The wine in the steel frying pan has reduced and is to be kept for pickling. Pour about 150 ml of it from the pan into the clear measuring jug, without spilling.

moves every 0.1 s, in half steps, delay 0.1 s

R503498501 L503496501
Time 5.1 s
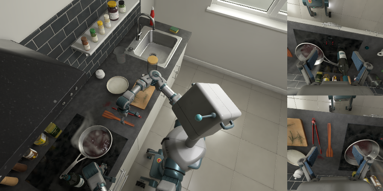C559 R466793382501600500468501405096e518752441 L438775278500600500469500405096e490713217

B499501498
B498503493
B495506486
B493509479
B490513472
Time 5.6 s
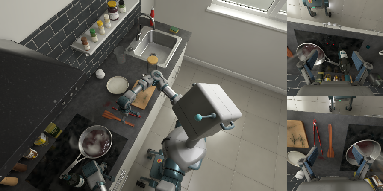C559 R470794383501600500463500407096e523752440 L438775281500600499464499407096e487713217

B488516465
B486519459
B484522453
B482524447
B481526441
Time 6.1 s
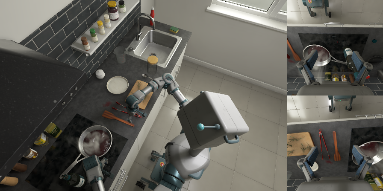C559 R484794384501600500450500414096e547752431 L436775288500600499451499413096e475713218

L503498497 B480529436
B478532431
B476533428
B475535424
B475536421
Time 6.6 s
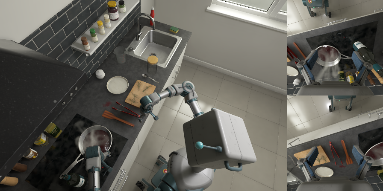C559 R508794381501600500429500430096e581752411 L437775301500600499430499429096e457713223

B474538419
B473538417
B473539415
R500496496 B473539415
B473540415
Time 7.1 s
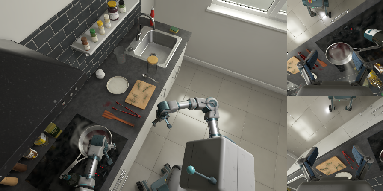C559 R537793368500600500409500458096e613752376 L443775317500600499410499457096e437713236

B473539415
B474539416
B474538419
B475537421
B476535423
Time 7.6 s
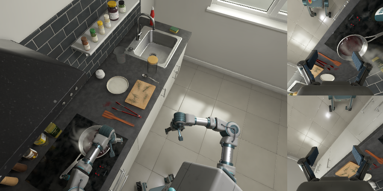C559 R558793349501600500401500487096e632752333 L452775328500600499401499486096e422713253

B477533427
B477531431
B479530436
B481527441
B482525446
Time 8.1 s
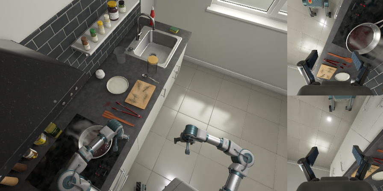C559 R569793330501600500401501512096e638752295 L462775335500600499401500511096e414713271

B484522451
B486519458
B488516464
B490513471
B492510478
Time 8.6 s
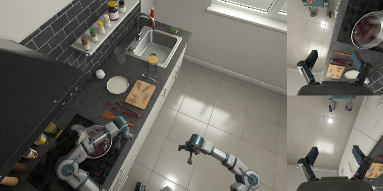C559 R573793318501600499403501525096e637752272 L468775338500600500403500524096e412712282

B495506485
B497503492
hold
hold
hold
